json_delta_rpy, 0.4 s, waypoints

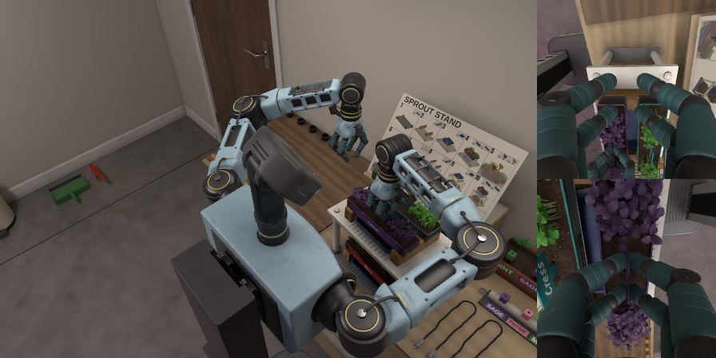R 423 8 342, -5 0 -100, -100 8 5, 0, tips 18 -4 131, 19 7 131, -19 7 130, -19 -5 130. L 475 199 408, -3 0 -100, 99 -13 -3, 18, tips 19 17 131, 19 -17 131, -19 -17 131, -19 16 131. Base. Camera -228 -461 1254, 38 61 -70, 79 -61 -10

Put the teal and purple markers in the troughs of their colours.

{"right": {"position": {"x": 0.1, "y": 0.0, "z": -3.9}, "rotation": {"roll": 0.4, "pitch": 0.4, "yaw": 0.0}, "grip": 0.08, "thumb": {"thumb_x": 0.0, "thumb_y": -9.0, "thumb_z": -0.1}, "index": {"index_x": 0.0, "index_y": 8.2, "index_z": -0.1}, "middle": {"middle_x": 0.0, "middle_y": 8.4, "middle_z": 0.3}, "ring": {"ring_x": 0.0, "ring_y": -8.4, "ring_z": 0.2}}, "left": {"position": {"x": 0.1, "y": 1.0, "z": 0.0}, "rotation": {"roll": 0.1, "pitch": 0.0, "yaw": 0.0}, "thumb": {"thumb_x": 0.0, "thumb_y": -0.1, "thumb_z": 0.0}, "index": {"index_x": 0.0, "index_y": 0.5, "index_z": 0.1}, "middle": {"middle_x": 0.0, "middle_y": -0.1, "middle_z": 0.1}, "ring": {"ring_x": 0.0, "ring_y": 0.0, "ring_z": 0.8}}, "base": {"forward": -0.1, "left": -0.6, "turn_left": 0.0}}
